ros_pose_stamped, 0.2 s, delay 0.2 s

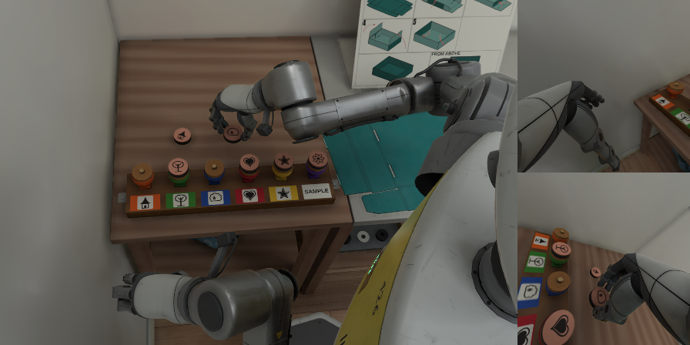R 485 -322 884, 1 0 -100, 100 -2 1, 36, tips 14 22 134, 26 74 135, 7 74 135, -11 46 61. L 410 46 926, 19 -29 -94, -86 -51 -2, 104, tips 9 10 133, 25 -112 135, 6 -113 135, -11 -113 131. Base. Camera 202 209 1718, 19 -48 -86, -88 -47 7
right_pose: {position: {x: 0.4849, y: -0.3218, z: 0.8844}, orientation: {x: 0.714, y: 0.700, z: 0.001, w: 0.003}}
right_gripper: {position: 0.0361}
right_thumb: {thumb_x: 0.0138, thumb_y: 0.0219, thumb_z: 0.1343}
right_index: {index_x: 0.0262, index_y: 0.0740, index_z: 0.1352}
right_middle: {middle_x: 0.0072, middle_y: 0.0744, middle_z: 0.1350}
right_ring: {ring_x: -0.0107, ring_y: 0.0461, ring_z: 0.0607}
left_pose: {position: {x: 0.4097, y: 0.0462, z: 0.9262}, orientation: {x: 0.855, y: -0.488, z: 0.158, w: 0.079}}
left_gripper: {position: 0.1037}
left_thumb: {thumb_x: 0.0088, thumb_y: 0.0099, thumb_z: 0.1331}
left_index: {index_x: 0.0249, index_y: -0.1124, index_z: 0.1349}
left_middle: {middle_x: 0.0065, middle_y: -0.1126, middle_z: 0.1353}
left_ring: {ring_x: -0.0114, ring_y: -0.1133, ring_z: 0.1313}
base: {forward: 0.0000, left: 0.0000, turn_left: 0.000}

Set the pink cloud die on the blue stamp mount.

right_pose: {position: {x: 0.4804, y: -0.2434, z: 0.8979}, orientation: {x: 0.674, y: 0.738, z: -0.002, w: 0.002}}
right_gripper: {position: 0.0212}
right_thumb: {thumb_x: 0.0148, thumb_y: 0.0345, thumb_z: 0.1320}
right_index: {index_x: 0.0248, index_y: 0.0691, index_z: 0.1336}
right_middle: {middle_x: 0.0069, middle_y: 0.0683, middle_z: 0.1329}
right_ring: {ring_x: -0.0107, ring_y: 0.0457, ring_z: 0.0606}
left_pose: {position: {x: 0.4098, y: 0.0462, z: 0.9261}, orientation: {x: 0.855, y: -0.488, z: 0.158, w: 0.080}}
